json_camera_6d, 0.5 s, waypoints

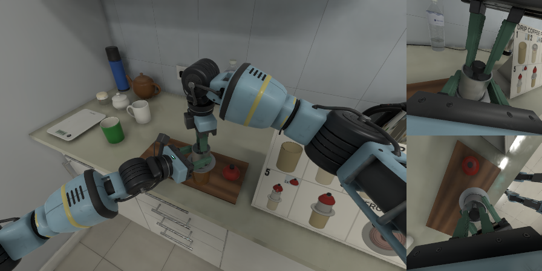R -5 26 550, 0 76 65, 31 62 -72, 23. L -6 59 578, 77 -20 60, 61 52 -60, 57. Base. Camera 1441, 0 -76 -65
{"right": {"position": [-0.005, 0.026, 0.550], "rotation": [0.950, -0.202, 0.238, 0.312, 0.617, -0.722], "gripper": 0.023}, "left": {"position": [-0.006, 0.059, 0.578], "rotation": [0.193, -0.827, -0.527, 0.608, 0.523, -0.598], "gripper": 0.057}, "base": [0.000, 0.000, 0.000]}

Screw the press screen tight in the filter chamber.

{"right": {"position": [-0.006, 0.026, 0.550], "rotation": [0.992, -0.082, 0.098, 0.128, 0.644, -0.754], "gripper": 0.046}, "left": {"position": [-0.006, 0.058, 0.578], "rotation": [0.192, -0.828, -0.527, 0.608, 0.522, -0.598], "gripper": 0.086}, "base": [0.000, 0.000, 0.000]}
